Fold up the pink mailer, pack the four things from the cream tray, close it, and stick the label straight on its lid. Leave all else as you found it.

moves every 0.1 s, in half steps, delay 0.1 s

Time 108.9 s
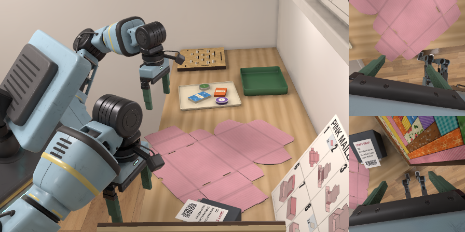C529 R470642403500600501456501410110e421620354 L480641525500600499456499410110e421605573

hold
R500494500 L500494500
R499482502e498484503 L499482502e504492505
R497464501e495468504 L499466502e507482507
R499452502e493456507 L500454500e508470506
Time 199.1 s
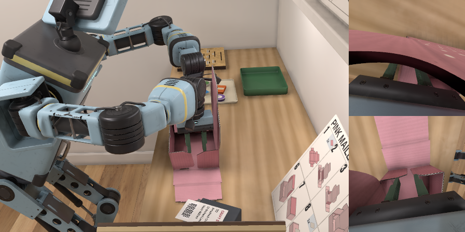C529 R507678503502600501400502493037e464614439 L509678551501600498499498400046e483612625

L501508498504500501500
hold
L503502499500500500500
hold
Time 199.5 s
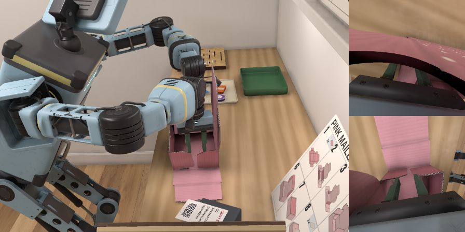C529 R507678503502600501400502493037e464614439 L509679551501600500499500400046e483613624

hold
hold
L510518499502500487505
L516530498502500472500
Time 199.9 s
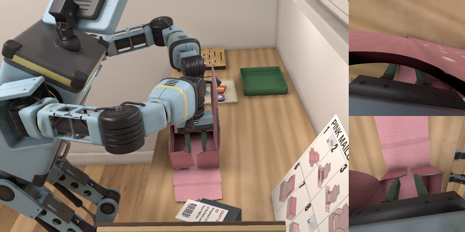C529 R507678503502600500400502493037e464614439 L510680551504600500499500400049e483613625

L518532498500500467494
L518526498500500467483
L518522502500500467500
L517518507500500467493e499496502
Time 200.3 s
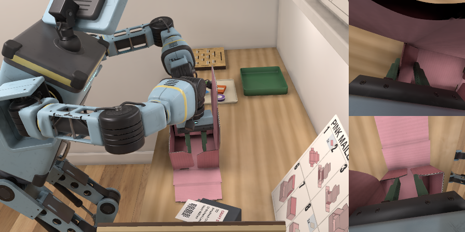C529 R507678503502600500400502493036e464614439 L512685550526597500499500400036e483613625

L518522509501500469500e500500500
R498518499501500503512 L518528509502500472490e501508498
R498508499 L514526512505500482500e502510497
R498498499 L509522511508498491493e503506488
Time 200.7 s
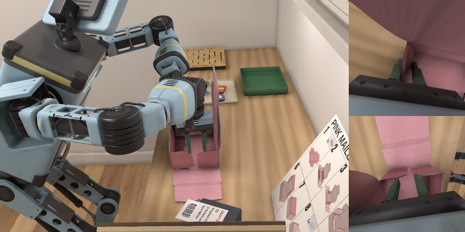C529 R507677503502600501400502493047e464614438 L515688552547588500498500400025e483613626

R498498499 L507520512511498495500e503506488
R498496499 L506520513512500496492e503504488
R500494500499500502500 L504520512e502502489
R501490498499498502495 L501524513e502506494
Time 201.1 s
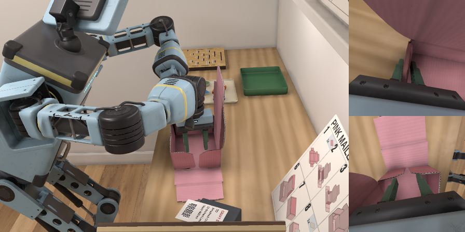C529 R507676502501600500400501493048e464614438 L516689553550587503498505400019e483613625

R501472491500490500500 L502530511e503514492
R498464482500482500492 L501536510
R498472474500474500500 L501542510506498502500
R502484472499468502493 L502544511
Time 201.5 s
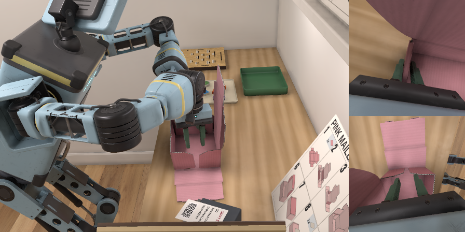C529 R506670499501600500401501484036e462611437 L516690554549587503498505400018e483613624

R500498471499464502500 L503544509
R500502474499464502492 L503542509505500496492
R500504474499464502500 L503540509503500495504
R500504474499464502493 L504538508503500495490
